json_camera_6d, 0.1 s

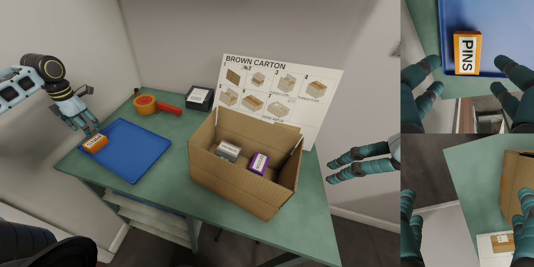R 312 96 288, 0 70 71, -85 -37 37, 112, tips 18 -66 131, 19 66 131, -19 66 131, -19 -66 131. L -413 -20 592, 0 70 72, 89 33 -32, 60, tips 19 38 131, 19 -38 131, -19 -38 131, -19 38 131. Base. Head 18 46. Camera 512, 0 -70 -72
{"right": {"position": [0.312, 0.096, 0.288], "rotation": [-0.520, 0.611, -0.597, -0.854, -0.369, 0.366], "gripper": 0.112, "thumb": [0.018, -0.066, 0.131], "index": [0.019, 0.066, 0.131], "middle": [-0.019, 0.066, 0.131], "ring": [-0.019, -0.066, 0.131]}, "left": {"position": [-0.413, -0.020, 0.592], "rotation": [0.456, -0.639, 0.620, 0.890, 0.328, -0.316], "gripper": 0.060, "thumb": [0.019, 0.038, 0.131], "index": [0.019, -0.038, 0.131], "middle": [-0.019, -0.038, 0.131], "ring": [-0.019, 0.038, 0.131]}, "base": [0.000, 0.000, 0.000], "head": [0.317, 0.795]}

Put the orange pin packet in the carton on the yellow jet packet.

{"right": {"position": [0.312, 0.096, 0.289], "rotation": [-0.520, 0.611, -0.597, -0.854, -0.370, 0.365], "gripper": 0.112, "thumb": [0.018, -0.066, 0.131], "index": [0.019, 0.066, 0.131], "middle": [-0.019, 0.066, 0.131], "ring": [-0.019, -0.066, 0.131]}, "left": {"position": [-0.413, -0.015, 0.597], "rotation": [0.456, -0.639, 0.620, 0.890, 0.328, -0.316], "gripper": 0.060, "thumb": [0.019, 0.038, 0.131], "index": [0.019, -0.038, 0.131], "middle": [-0.019, -0.038, 0.130], "ring": [-0.019, 0.039, 0.131]}, "base": [0.000, 0.000, 0.000], "head": [0.318, 0.795]}
